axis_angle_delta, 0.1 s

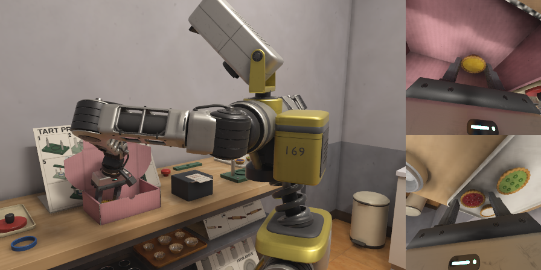R 255 -798 27, 18 -29 -94, 85 53 0, 68. L 545 76 25, 33 -10 -94, 28 96 0, 54. Base. Camera -198 823 434, 45 -88 -18, -89 -45 0

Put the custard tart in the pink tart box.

right position: 0.0 0.0 -0.2; rotation: -0.18 -0.07 -0.98 0.1
left position: 0.0 0.0 0.1; gripper: 5.2
base: 0.0 0.0 0.0
